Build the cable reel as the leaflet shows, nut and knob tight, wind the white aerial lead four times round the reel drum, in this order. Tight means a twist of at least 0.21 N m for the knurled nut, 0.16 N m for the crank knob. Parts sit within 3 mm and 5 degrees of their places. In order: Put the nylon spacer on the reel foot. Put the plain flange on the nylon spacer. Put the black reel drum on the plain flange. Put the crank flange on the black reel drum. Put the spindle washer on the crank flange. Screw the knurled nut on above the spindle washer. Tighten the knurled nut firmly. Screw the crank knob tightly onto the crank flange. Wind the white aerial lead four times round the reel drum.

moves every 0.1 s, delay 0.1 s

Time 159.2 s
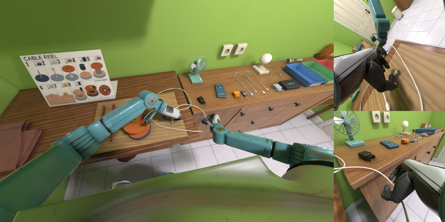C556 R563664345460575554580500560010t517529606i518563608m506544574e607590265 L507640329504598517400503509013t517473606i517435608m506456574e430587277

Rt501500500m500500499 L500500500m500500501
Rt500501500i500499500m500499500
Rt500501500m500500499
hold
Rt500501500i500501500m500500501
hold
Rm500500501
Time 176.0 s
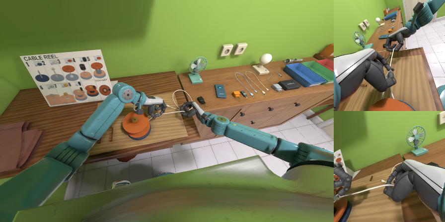C556 R517631340411542515516500599000t518539607i519551608m507543572e608590263 L488623329519595477425499434000t518465607i519446608m506455563e420593269

L456499535
L450500525
L447500516
L444500505
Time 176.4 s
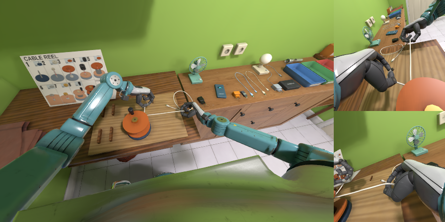C556 R517631339411542515516500599000t518538607i519551608m507543572e608590263 L471623344520595478425500434000t519465607i519446608m506455563e417586275

L445499496
L455499491
L468500490
L484501493
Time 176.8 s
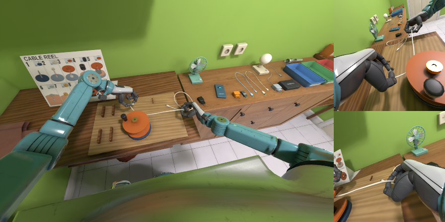C556 R517631340411542515516500599000t518538607i519551608m507543572e608590263 L449623344520596479426500433000t519466607i519446608m506455563e407584271

L493500497
L498500499
hold
R501500501499499500500
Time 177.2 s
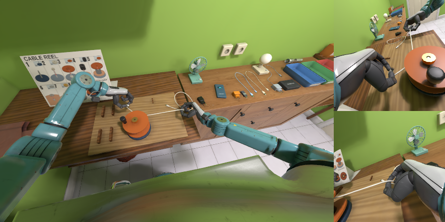C556 R517631339411542515516500599000t518538607i519550608m507543572e608590263 L445623342520596478425500433000t519466607i519446608m506455563e404584269

R500500500499497499500t500494506i498508507m500500501
R499500499500494497500t500477516i496528517m500500502
R498500498500492496500t500465516i495541515
R498499498500492495500t499469510 Lt499491495i502509493
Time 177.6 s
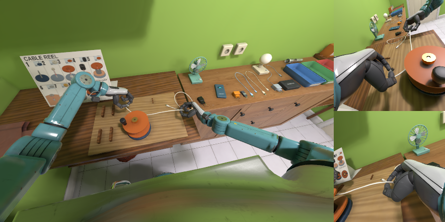C556 R517631339411544511512500599006t518531615i517561618m507543573e609588266 L445623342519596478425500433000t519466607i519446608m506455563e404584269

R498499497500492495500t499480503i500520501
R499499497500492495500t498490500
R501499496500493496500
R504498495499494497500 L499500499
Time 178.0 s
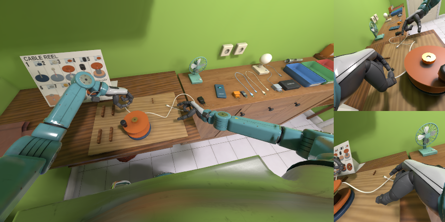C556 R516631338414550501500500600056t516499625i515596625m507543574e611581273 L445623342519596478425500433000t519465607i519446607m506455563e404584269

R507496494 L491500492
R509495494500499499500 L481500483
R510495493 L472501470
R511494494 L470500460
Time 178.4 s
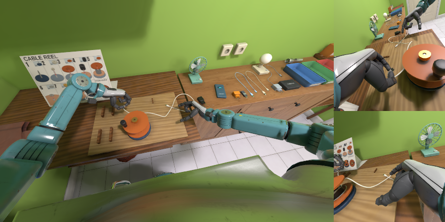C556 R519630335415553496495500600058t515497624i515597626m507543574e614576274 L441623339519596478425500433000t519465607i519445607m506455563e401585266

R512493494500501500500 L475500453t499490495i502510493
R515493495500503499500 L484500449t499488494i502512492
R520490495500507498500 L495500447t499487493i502513491
R526487495500510497500 L504500446t500487493
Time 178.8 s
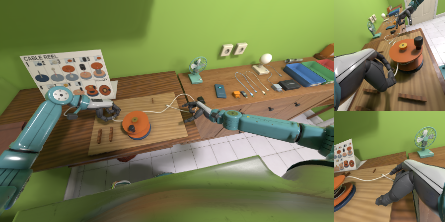C556 R525627333416554498497500600058t515497624i515597626m507543574e618573270 L431623320519596479426500433000t518465606i521445608m506455563e389588247

R526487495500510497500 L515500448i501513490
R522489496500508498500 L524500451
R512494498500505499500 L533501458
R504498500 L540501464
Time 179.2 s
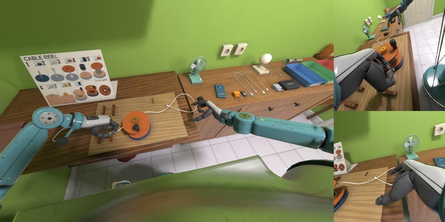C556 R535622331418557509511500599058t515497624i515597626m507543574e624565264 L436623298519596479425500433000t516465606i519445608m506455563e383588229

L546500473
L550499482
L553500492
L554500502
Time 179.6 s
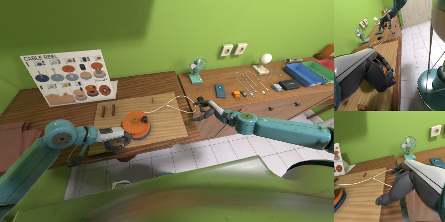C556 R536621331419557510513500599058t515497624i515597626m507543574e625565263 L455623286519596478425500433000t517465606i519445608m506455563e387592225

L552500512t502488494
L549500521
L545499530e543514538
L539499538
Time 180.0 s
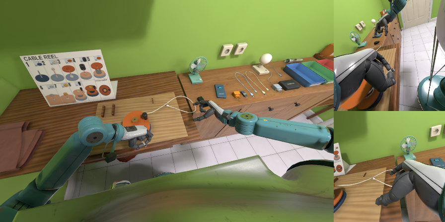C556 R536622331419557510513500599058t515497624i515597626m507543574e625565263 L477623290519596478425499433000t517465606i519445608m506455563e402602237

L530500545
L521500549
L511500552
L502500554e508479538
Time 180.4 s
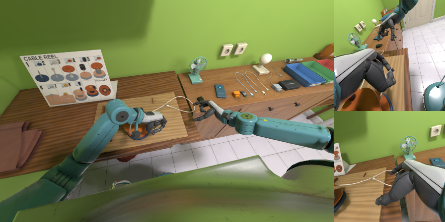C556 R536622331419557510513500599058t515497624i515597626m507543574e625565263 L491623308519596477425499434000t517465606i519445608m506455563e417602254

L491499554e501476535
L481499552
L472500546
L464500540
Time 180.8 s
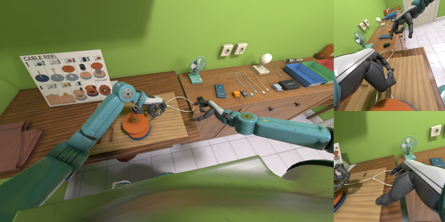C556 R536622331419557510513500599058t515497624i515597626m507543574e625565263 L488623330519596477425499434000t517465606i519445608m506455563e421593269

L456500533
L451500525
L448500514
L447501505
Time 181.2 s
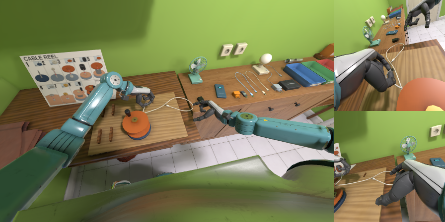C556 R536622331419557510513500599058t515497624i515597626m507543574e625565263 L471623345519596478425500434000t518465606i519445608m506455563e417586275

L447508495
L450514486
L455518476
L460519471
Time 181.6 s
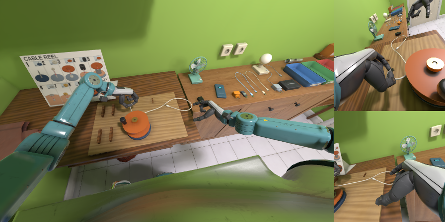C556 R536622331419557510512500599058t515497624i515597626m507543574e625565263 L449626344519596478425500433000t518465606i519445608m506455563e407585270

L468519470t502488495
L477520474
L488522483
L495525492
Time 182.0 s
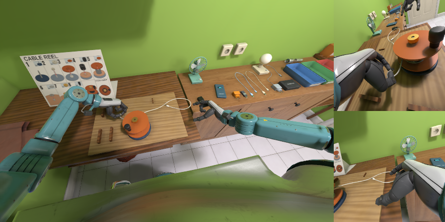C556 R536621331419557510512500599058t515497624i515597626m507543574e625565263 L435634332519596479425500433000t518465606i519445608m506455563e398589258

L499525497
L499522498
L499512499
L500504500
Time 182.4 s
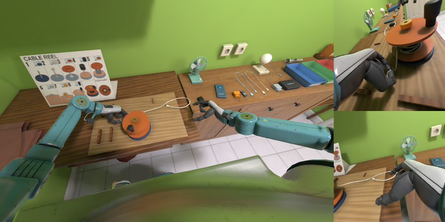C556 R536622331419557510512500599058t515497624i515597626m507543574e625565263 L433644329519596478425500433000t519465606i519445608m506455563e400592256

hold
hold
hold
hold
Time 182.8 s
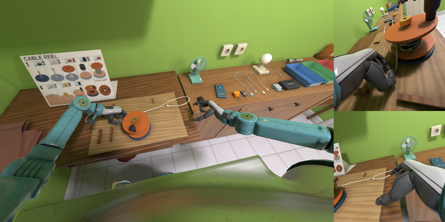C556 R536622331419557510512500599058t515497624i515597626m507543574e625565263 L433645329519596478425500433000t519465606i519445607m506455563e400592256

hold
hold
hold
hold
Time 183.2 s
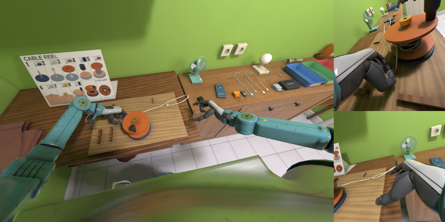C556 R536622331419557510512500599058t515497624i515597626m507543574e625565263 L433645329519596478425500433000t519464606i519446607m506455563e400592256

hold
hold
hold
hold
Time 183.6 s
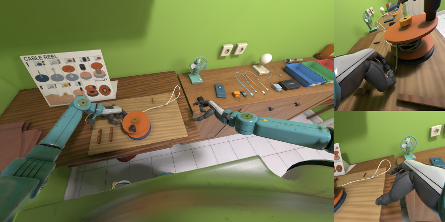C556 R536622331419557510512500599058t515497624i515597626m507543574e625565263 L433645329519596478425500433000t519464606i519446607m506455563e400592256

hold
hold
hold
hold
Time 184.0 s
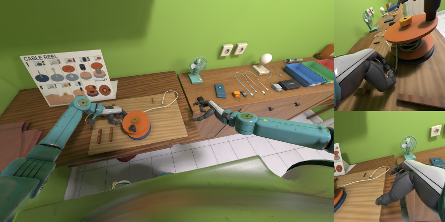C556 R536622331419557510512500599058t515497624i515597626m507543574e625565263 L433645329519596478425500433000t519464606i519446607m506455563e400592256

hold
hold
hold
hold
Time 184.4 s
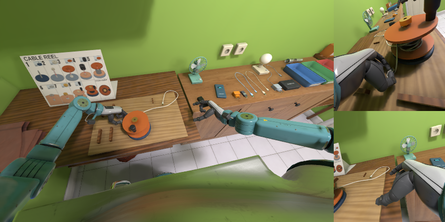C556 R536622331419557510512500599058t515497624i515597626m507543574e625565263 L433645329519596478425500433000t519465607i519446607m506455563e400592256

hold
hold
hold
hold
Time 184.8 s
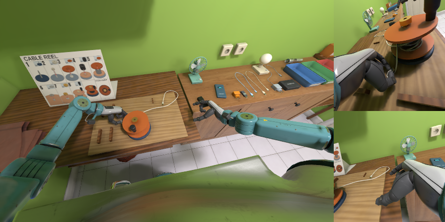C556 R536622331419557510512500599058t515497624i515597626m507543574e625565263 L433645329519596478425500433000t519465607i519445607m506455563e400592256

hold
hold
Lt501492496i502509494
Lt500498499i500502499
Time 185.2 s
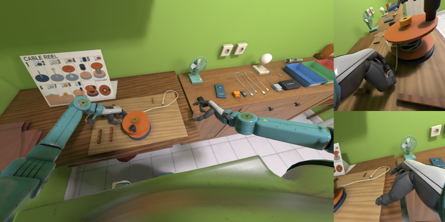C556 R536622331419557510512500599058t515497624i515597626m507543574e625565263 L433645329519596478425500433000t519465607i519445607m506455563e400592256

Lt500501500i498499500
Lt501502500i496498500
Lt501502500i499498499
Lt500503500i499498499
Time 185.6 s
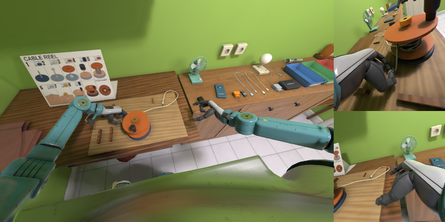C556 R536622331419557510512500599058t515497624i515597626m507543574e625565263 L433645329519596478425500433002t519466607i520444608m506455563e400592256

Lt499506501i498492500m500501503
Lt498513500i498487501m500500506
Lt497517499i498485500m500500506
Lt497514499m500500506
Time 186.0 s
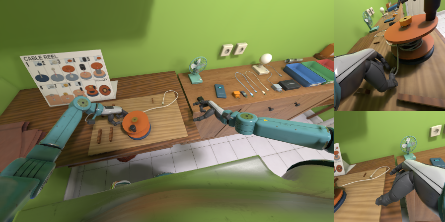C556 R536622331419557510512500599058t515497624i515597626m507543574e625565263 L433645329519596478425500433012t518473607i518436608m506456566e400592256

Lt499504500m500501505
Lt501499500m500501504
Lt502497499
Lt501498499
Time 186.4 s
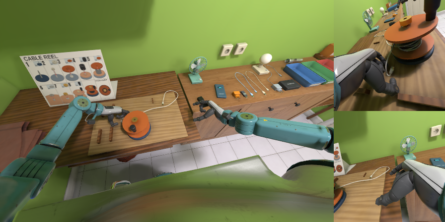C556 R536622331419557510512500599058t515497624i515597626m507543574e625565263 L433645329519596478425500434027t516483607i517426607m506457573e400592256

L500499500t499499500m500500501
hold
L499497500
L496489501
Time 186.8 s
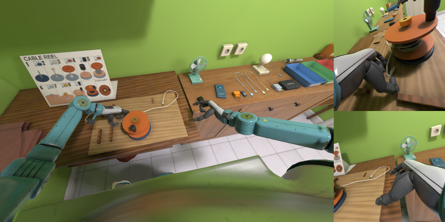C556 R536622331419557510512500599058t515497624i515597626m507543574e625565263 L433645329519596478425500433025t516481606i517426607m506457574e400592256

L494481502
L492477502
L491477501500499499500
L490481499499495497500
